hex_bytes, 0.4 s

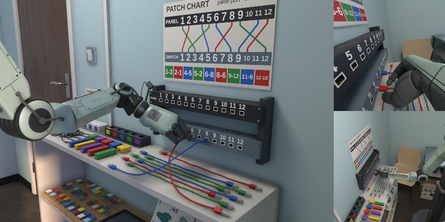R 60 291 961, 58 71 39, 58 -2 -82, 10, tips 19 36 148, 21 76 150, 8 53 77, -13 51 69. Base. Camera 411, 0 20 98, 100 0 0

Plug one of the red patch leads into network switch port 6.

7E27FE7F37F492F856E8D8008008008008008008018068428017F6842800800800
